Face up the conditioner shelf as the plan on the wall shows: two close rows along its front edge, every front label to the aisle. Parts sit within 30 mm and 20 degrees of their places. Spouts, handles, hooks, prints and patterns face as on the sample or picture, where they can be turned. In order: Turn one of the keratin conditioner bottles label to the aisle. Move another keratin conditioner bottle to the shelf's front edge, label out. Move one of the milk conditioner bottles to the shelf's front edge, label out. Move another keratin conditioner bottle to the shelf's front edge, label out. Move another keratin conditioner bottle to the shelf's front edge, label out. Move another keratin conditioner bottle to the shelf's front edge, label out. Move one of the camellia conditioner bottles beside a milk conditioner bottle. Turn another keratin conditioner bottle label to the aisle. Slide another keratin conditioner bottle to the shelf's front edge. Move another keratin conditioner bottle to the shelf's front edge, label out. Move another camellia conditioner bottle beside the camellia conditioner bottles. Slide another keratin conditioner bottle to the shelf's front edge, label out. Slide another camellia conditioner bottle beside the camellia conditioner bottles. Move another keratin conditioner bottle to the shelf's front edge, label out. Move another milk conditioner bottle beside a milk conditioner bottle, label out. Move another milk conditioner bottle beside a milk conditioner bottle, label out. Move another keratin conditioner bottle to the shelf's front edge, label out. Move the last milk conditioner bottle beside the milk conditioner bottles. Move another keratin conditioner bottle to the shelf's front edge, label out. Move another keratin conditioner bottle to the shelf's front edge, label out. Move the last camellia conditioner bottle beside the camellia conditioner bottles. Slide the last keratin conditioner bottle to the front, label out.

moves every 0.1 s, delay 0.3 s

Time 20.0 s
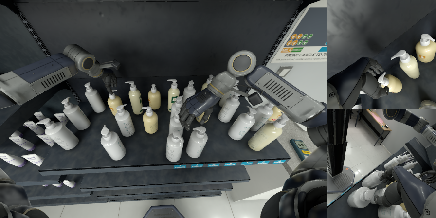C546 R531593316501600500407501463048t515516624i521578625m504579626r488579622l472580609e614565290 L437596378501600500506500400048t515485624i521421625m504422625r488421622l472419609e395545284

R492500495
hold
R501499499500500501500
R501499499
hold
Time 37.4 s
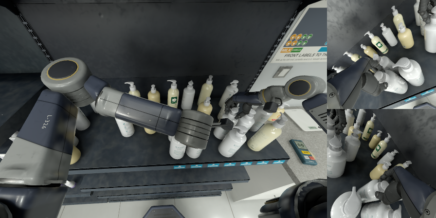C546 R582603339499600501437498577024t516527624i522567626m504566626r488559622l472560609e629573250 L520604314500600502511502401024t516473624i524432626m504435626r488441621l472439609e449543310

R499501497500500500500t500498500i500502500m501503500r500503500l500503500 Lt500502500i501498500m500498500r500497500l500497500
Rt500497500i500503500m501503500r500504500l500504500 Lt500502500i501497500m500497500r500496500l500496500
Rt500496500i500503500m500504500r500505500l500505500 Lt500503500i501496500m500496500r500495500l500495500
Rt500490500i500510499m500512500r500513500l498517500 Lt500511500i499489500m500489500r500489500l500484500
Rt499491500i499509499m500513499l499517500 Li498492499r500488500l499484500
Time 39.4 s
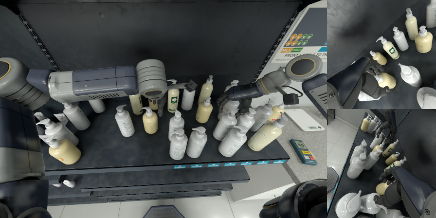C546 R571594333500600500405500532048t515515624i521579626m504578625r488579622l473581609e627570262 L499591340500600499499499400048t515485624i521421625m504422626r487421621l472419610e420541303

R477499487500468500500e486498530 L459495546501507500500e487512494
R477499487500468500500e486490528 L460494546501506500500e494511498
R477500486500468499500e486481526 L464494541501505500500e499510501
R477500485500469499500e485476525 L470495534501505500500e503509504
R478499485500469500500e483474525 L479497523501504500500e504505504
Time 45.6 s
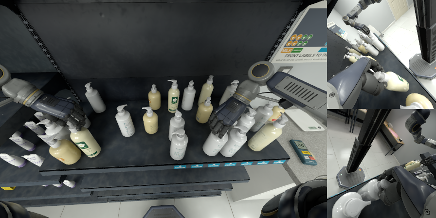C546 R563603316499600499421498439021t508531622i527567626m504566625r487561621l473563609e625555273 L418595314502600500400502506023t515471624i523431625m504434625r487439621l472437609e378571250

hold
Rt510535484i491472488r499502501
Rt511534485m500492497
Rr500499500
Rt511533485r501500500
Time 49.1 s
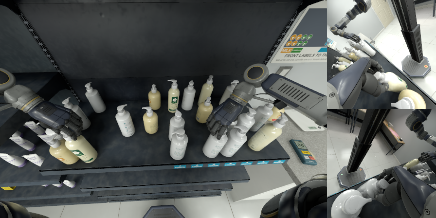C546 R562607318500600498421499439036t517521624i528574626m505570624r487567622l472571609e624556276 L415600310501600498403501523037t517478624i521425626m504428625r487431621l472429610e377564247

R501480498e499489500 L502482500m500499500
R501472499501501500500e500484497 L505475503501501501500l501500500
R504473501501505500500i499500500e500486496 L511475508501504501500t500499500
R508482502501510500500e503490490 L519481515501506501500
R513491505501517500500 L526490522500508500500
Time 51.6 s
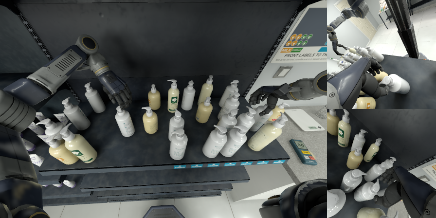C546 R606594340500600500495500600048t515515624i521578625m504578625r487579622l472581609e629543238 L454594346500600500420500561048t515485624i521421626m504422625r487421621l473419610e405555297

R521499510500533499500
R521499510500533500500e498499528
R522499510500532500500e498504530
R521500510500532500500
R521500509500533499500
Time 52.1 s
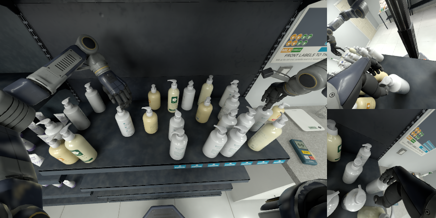C546 R618593346500600500554500584048t515515624i521578625m504578625r487579622l472581609e629544247 L454593345500600500420500561048t515485624i521421626m504422625r487421621l473419610e405555297

R519498509500530499500e493506533
R516498508500526500500e493510530
R512500505500520500500
R508500502500513499500
R504499500500507499500
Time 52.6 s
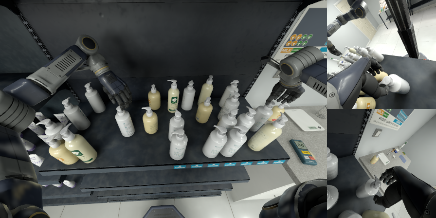C546 R630594352499600500592501539048t515515624i521579625m504578625r487579622l472581609e627546263 L454594345500600500420500561048t515485624i521421626m504422625r487421621l473419610e405555296

hold
hold
hold
hold
hold
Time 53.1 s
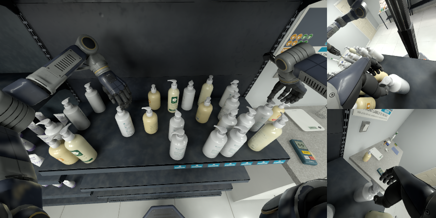C546 R633594353500600500598500522048t515515624i521578625m504578625r487579622l472581609e624547270 L454593345500600500420500561048t515485624i521421626m504422625r487421621l473419610e405555296

hold
R499499499 L499500499
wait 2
R498503499 L498504498
R498509498 L498509498
R498516498 L498516498
R499519498 L499520499
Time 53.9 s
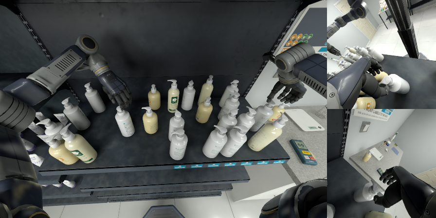C546 R633594354500600500597500522048t515515624i521579625m504578625r487579622l472581609e624547270 L454594345500600500420500561048t515485624i521421626m504422625r487421621l473419610e405555296

R500519498 L499520499501500500500
R500516499501500500500t500504500i500496500m500496500r500496500l500496500e500506502 L499517498t500496500i500505499m500504500r500504500l500502500
R499512499t500512500i500488500m500488500r500488500l500488500 L499512498t500488500i500513499m500512500r500512500l500510500
R499508498i500488500m500488500r500488500l500488500 L499508498i500513500m500512500e502503502
R499504498t500511500i500487500m500488500r500488500l500488500 L499504498t500489500i500511500m500512500r500512500l500510500e502500502
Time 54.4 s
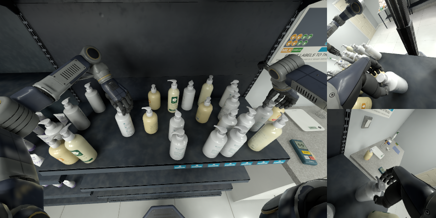C546 R633603354500600500597500523048t515515624i521578625m504578625r487579622l472581609e625552270 L454603345500600500421500561048t515485624i521421626m504422625r487421621l473419610e404560296

Rt500509500i500500499m500494500r500495500l500495500 Lt500493500i500499500m500505500r500504500l500511500e502500502
Rt500506498i500494498m500498499r500495500l500496500 Lt500500499i500503500m500501500r500506500l500506500
Rt502524492i499486495m500495497 Lt502483495i499511497m500503498l500506499
Rt504538483i499476492m501490495 L499501499t504467487i499521494m501509496
Rt505541480i499474491m501488495 Lt506456480i499526490m501512495
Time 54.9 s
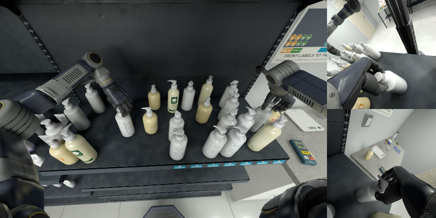C546 R633607354500600501597500523027t516525625i521569626m504566626r487564622l472566609e625553270 L454607346500600501421499561028t515476625i521432626m504434626r487435621l473434610e403563296

Rt505541480i499472490m501486495r500498500l500498500 Lm501512495
R500499498 L500499499t506458480i499528489m500514495r500502500l500501500
R501494495 L501495500500499500500
R504489490500499500500 L504490503500497499500
R508487479501498499500 L509488509499492499500
R512489465501497499500 L515489515499487499500t507460481i495527489
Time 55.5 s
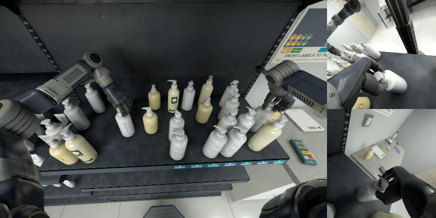C546 R633607354500600501597500523024t516529624i520569625m504566625r487560622l472563609e625553270 L454607346500600500421500561024t515473624i522432626m504434625r487439621l473438609e404563296

R516491454501495499500e510497453 L523491522500482499500t507462482i495526490m501513494e518494513
R519494448501494499500e507498447 L529494527500478499500t507463483e520495515
R517497451501495500500e503500449 L530496527500478500500t507464484i495525491m501512495e520498513
R513499458500496500500e499500457 L528498523501480500500e516499511
R508499471500497500500e498501470 L524498518501483500500e513499507
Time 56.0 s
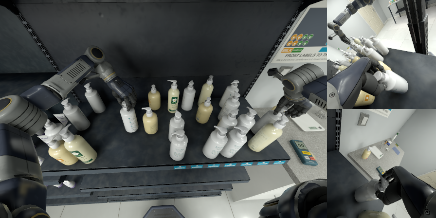C546 R638603339501600501596498528024t516529624i520570626m504567626r487560622l472562609e629551253 L461603353501600499410502544024t514472624i525433626m503434626r487441621l473439609e409561298

R503499482500498500500t504539481i500470489m501485493e498501483 L520498514500485499500t505465485e509499507
R500498491 L520498510501487499500e507498503
L520498506501488500500e507498504
R499497497 L521497503500488500500e507498504
R499497497 L523497501500488500500e505497501
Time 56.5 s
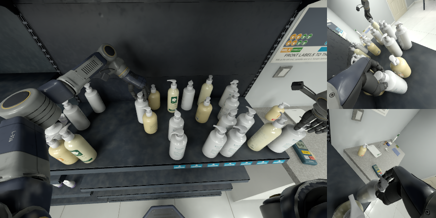C546 R645603321501600502594498534024t516529624i519570626m503566626r487560622l472562609e629552231 L476603366502600499400502510024t516472624i523432626m503435625r487441621l473439609e416560304

L524497499501487500500t504466485e504498502
L526497497501485499500e502496500
L531497493501482499500e503490501
Rt502539481 L536498490500480500500e507486502
L544496485500476500500e512477503
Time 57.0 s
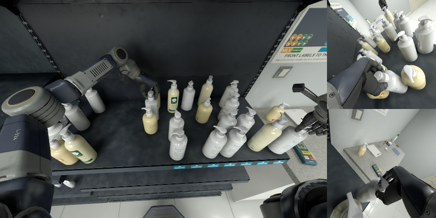C546 R645604320501600502594498534024t516529624i517570626m503566625r487560622l472562609e629552230 L489604369501600500401501486024t516472624i523432626m503435625r487441621l473439609e418560305

L550498480500472500500e522465504
L549497477500472499500e532456503
L545496476500473499500e539457501
L537496476500476499500e539468500
L529497478501479499500e533485501
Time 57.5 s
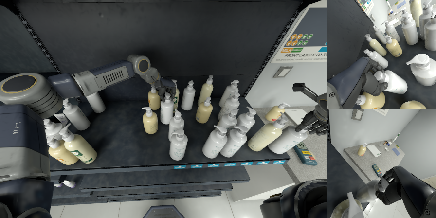C546 R645604320501600502594498534024t515529624i517569626m503566625r487560622l472562609e629552230 L512603363501600501416501446024t516472624i523432626m503435625r487441621l473439609e424547306

L521498480500483499500e526498503
L516498480500485499500e522504504
L513497480500487500500e519506504
L512497479500487500500
Rt501539481 L510497477500487500500
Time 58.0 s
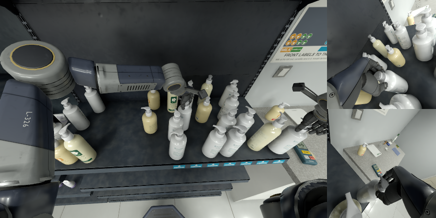C546 R645604320501600502594498534024t515529624i517569626m503566625r487560622l472562609e628551231 L531603352501600502445502417024t516472624i523432626m503435625r487441621l473439609e441533307

L508498476500488500500e519500500
L506498474500487500500e517506502
L504498471500486500500
L503498466500483500500
L502497460500480500500
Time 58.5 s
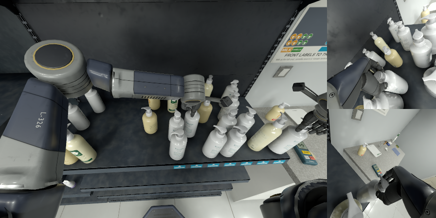C546 R645603320501600502594498534024t513529624i517569626m503567626r487560622l472562609e628551230 L538603341501600502467503406024t516472624i523432626m503435625r487441621l473439609e451533307

L500498459500480500500e527508499
L499499464500482500500e524511499
Rt506538482 L498500474500487500500t504466486i497527489m502512495e519505497
L498500483499492500500e513502497
L497499491499496500500e507501499
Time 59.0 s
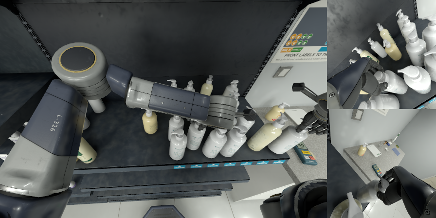C546 R645604320501600502594498534024t511529623i517569626m503567626r487560622l472562609e628551231 L541603323500600503499503400024t516472624i523432626m503435625r487441621l473439609e464535306

Lt503465485i500527490e503501500
Lt502464484
hold
hold
Lt500464484
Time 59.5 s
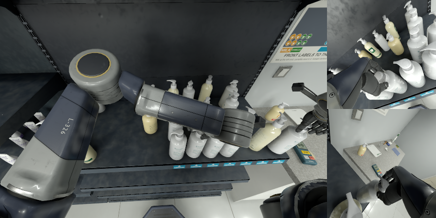C546 R645604320501600502594498534024t511529623i517569626m503567626r487560622l472562609e628552231 L540604315500600502514502401024t518473624i519432626m504436625r487441621l473439609e469537306

Rt507538482
R498496497 L498497497
hold
hold
hold
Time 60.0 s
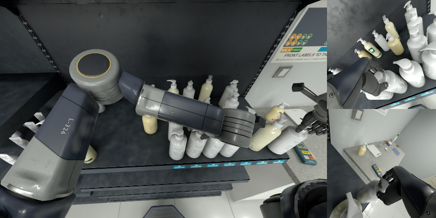C546 R645604320501600502594498534024t512529623i517569626m503567626r487560622l472562609e628552231 L541604315500600502514502401024t517473624i519432626m504436625r487441621l473439609e469537306

hold
hold
Lt500464484
hold
R498500498501502500500 L499499498501503500500
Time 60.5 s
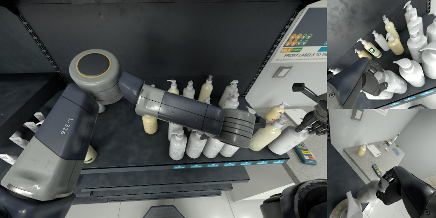C546 R645604320501600502594498534024t513529624i517569626m503567626r487560622l472562609e628551230 L541604315500600502514502401024t517473624i519432626m504435625r487441621l473439609e469537306

R497506499502505499500t505534486i503472490m501487495 L500503498501506500500t500469488i501523492m501510496
R497507499t502515496i502489498m500494498 L500504498t500486497i501510498m501505499
R498503499t500499500i499500500m500501500 L499503498t501501500i499500500m500501500
R498500499500501500500t500498500i497503500m500502500r500502500l500502500 L499500498500501500500t502502500i499498500m500499500r500498500l500498500
Rt501498500i498504500m500503500r500504500l500504500 L498499498t502502499i499497499m500498499r500496500l500496500
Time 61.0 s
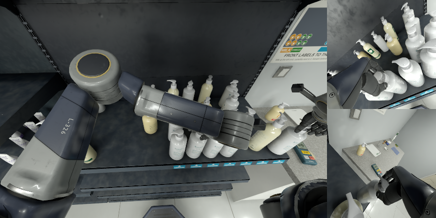C546 R645606320502600503595497531024t513529624i519569626m503567626r487560622l472562609e629553231 L541605315500600503509503400024t514473624i519432626m504435625r487441621l473439609e469537306

Rt501497500i499504500m500504500r500505500l500505500 Lt501503499i499496499m500496499r500495500l500495500
Rt502489500i499509499m501510499r500514500l499515500 Lt500509499i500491499m500490499r500486500l499485500
Ri501508499r500512500l500513500 Lt500510501i501491500m500490500r500487500l500487500
Ri502504499r500512500l501512500 L499499499t499507501i502495500r500488500l500488500
R499493498t501497500i503500500m501502500r500507500 L499494499r500493500l501494500
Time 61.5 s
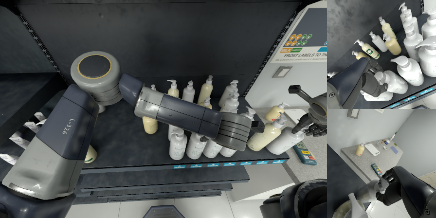C546 R645607321502600503596497529031t513525624i518573626m503570626r487563622l472566609e629554232 L541606315500600503507503400031t516476624i519429626m504432625r487438621l473435609e469538307

R499486498499500501500 L498486499i501501500e499492497
R498477498499499501500 L496478499499500500500e495486496
R498469499499497501500 L493472498e491491499
R497473499498492501500 L484475499499499500500e483500504
R494483500498487500500 L472483501499499500500e474501505
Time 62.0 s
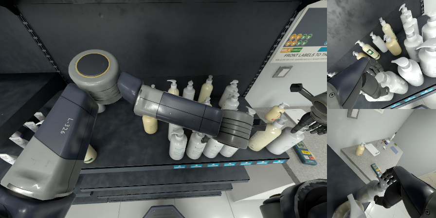C546 R645604321501600503596498529049t514515624i520579625m504579625r487579622l473581609e629552232 L541603315500600503507503400049t515485624i521421625m504422625r487422621l473420609e469536306

R492490500499480500500 L459488504499499500500e461496504
R490494499500473500500 L447490504499498500500e450494501
R489495499501469500500 L441491503t500499500e444504500
R488495499500468500500 L440492503500498500500e441510497
R489495499500468500500 L440492504500498500500e440505489
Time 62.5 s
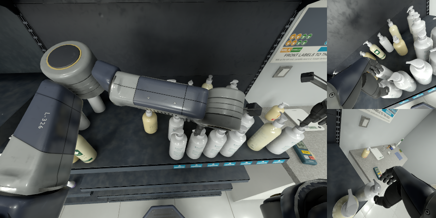C546 R643593321500600500587500548049t515515624i521579625m504579625r487579622l473581609e628548229 L529592316500600501509501400049t515485624i521422625m504422625r487422621l473419609e455533307

R490496500500467500500 L440491505500498500500e439501480
R490497500500467500500 L440491505500498500500e440509476
R489496500501468500500 L440492504500498501500e442520474
R489495500501468500500 L440492504500498501500e445526470
R489495500500467500500 L440492505500498500500e448527463
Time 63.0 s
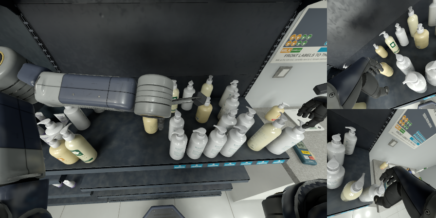C546 R638591322500600500544500590049t515515624i521579625m504579625r487579622l473581609e627556221 L497587319501600500512500401048t515485624i521422625m504422625r487422621l473419609e422535302

R489493499500467499500 L439492505500497500500
R489490499500467499500 L440492504500496500500
R490491499500468500500 L446492503500496500500
R490495500500468500500e504500525 L454493503500496501500e477510462
R490499500500468499500e504497527 L467495502500497501500
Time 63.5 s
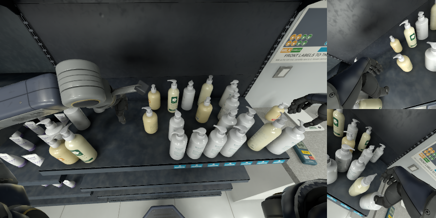C546 R632588322500600500483500599049t515515624i521579625m504579625r487579622l473581609e628563225 L465583322501600501516500401048t515485624i521422625m504422625r487422621l473419609e392548283

R490500500500468499500e503497528 L480497501
R490500500500468500500e502499531 L490498501500499500500
R490499501500468500500e501495532
R490499500500470500500
R491498499500474500500e499490524
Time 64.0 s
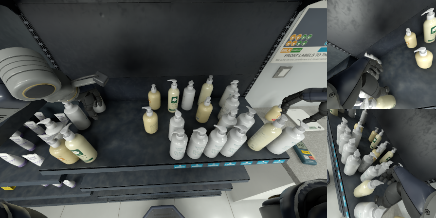C546 R627586323500600500429500570049t515515624i521579625m504579625r487579622l473581609e631564238 L443580324500600500522500402048t515485624i521422625m504422625r487422621l473419609e381554265

R493497499500481500500e499488517
R495498498500488499500e499488511 L499500497
R497499498500494499500
hold
hold
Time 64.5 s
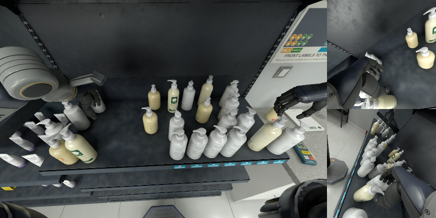C546 R622586323499600500403499526049t515515624i521579625m504579625r487579622l473581609e630561251 L442580324500600500522500403048t515485624i521422625m504422625r487422621l473419609e381554264

hold
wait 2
R500500499 L499500499
hold
L499500499
hold
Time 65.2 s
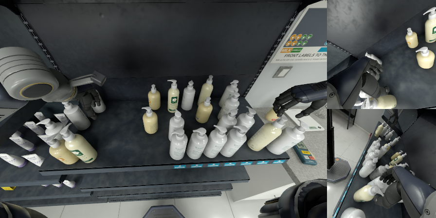C546 R622586323500600500402500521049t515515624i521579625m504579625r487579622l473581609e630559252 L442580324500600500522500403048t515485624i521422625m504422625r487422621l473419609e381554264

hold
R499504499
R499509499
R499516499
R499521498
R499520498e500510497
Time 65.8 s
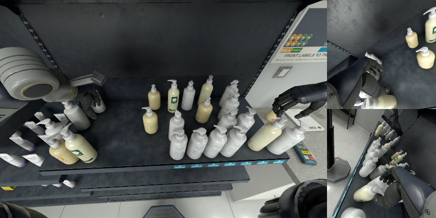C546 R622587324500600500402500521049t515515624i521579625m504579625r487579622l473581609e630559252 L442580325500600500522500403048t515485624i521422625m504422625r487422621l473419609e381554265

R499516499t500505500i500496500m500496500r500496500l500497500e500506499
R499512499t500513500i500488500m500488500r500488500l500489500e500504500
R499509499i500488500r500488500 L499500499
R499504498t500510500i500488500m500488500r500487500l500490500
Rt501501500i500499500m500501500r500496500
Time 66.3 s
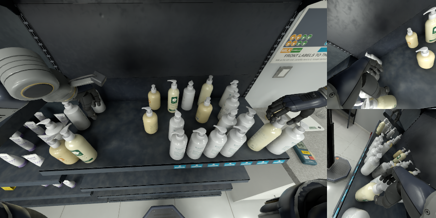C546 R622597324500600500402500521045t515517624i521577625m504577625r487577622l473579609e630565251 L442580325500600500522500403048t515485624i521422625m504422625r487422621l473419609e381554265

Rt502515496i500494498m500499499
R499500499t504532488i500486495m500495497
Rt505541481i499479492m500490496
Ri499478492
Rt505538482i499474490m501485495r500497500l500496500
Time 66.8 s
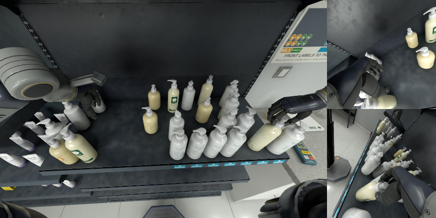C546 R622599324500600500402500521026t515526624i521568625m504568625r487565622l473568610e630566250 L442580325500600500522500403048t515485624i521422625m504422625r487422621l473419609e381554265

R498498498i499473490r500496500
R496494496500500501500
R493489492500499501500
R484488484500498501500
R474489475499497501500
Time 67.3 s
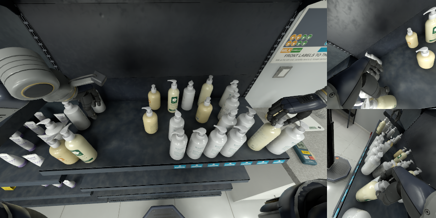C546 R621599323500600500402500521023t515530623i523568625m504568625r487563622l472564610e630566250 L442580325500600500522500403048t515485624i521422625m504422625r487422621l473419609e381554265

R464490466499496501500e500505473
R457493461500495501500e499505470
R459496465500496501500e498506473
R464497472500497501500e497507481
R469497479500497501500e497507488
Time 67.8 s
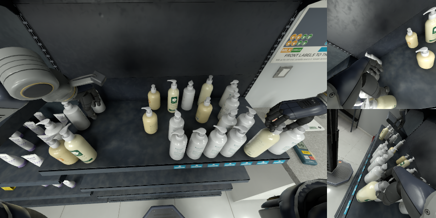C546 R609595311498600499401499516023t515529623i522567625m504568625r487562622l473564610e630567241 L442580325500600500522500403048t515485624i521422625m504422625r487422621l473419609e381554264

R472498483500497501500e498503491
R471498484500497501500e499501492
R468497484500497500500e499501497
R464496484500497500500e500501499
R463497484500497500500e500500503
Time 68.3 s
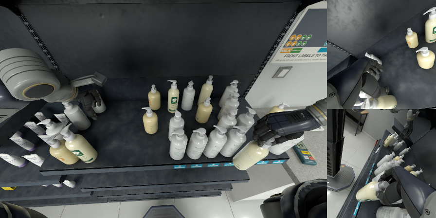C546 R591595299498600499400498509023t515529623i522567625m504568625r487562622l473564610e629571230 L442580325500600500522500403048t515485624i521422625m504422625r487422621l473419609e381554265

R470497488500497501500e501499503
R481497493500498501500
R492498497
R498498498
hold
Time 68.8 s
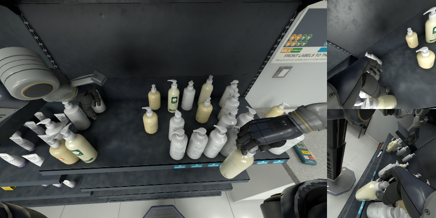C546 R574594292498600499400498503023t515529623i522567625m504568625r487562622l473564610e629571230 L442580325500600500522500403048t515485624i521422625m504422625r487422621l473419609e381554265

hold
hold
hold
R499498499
hold
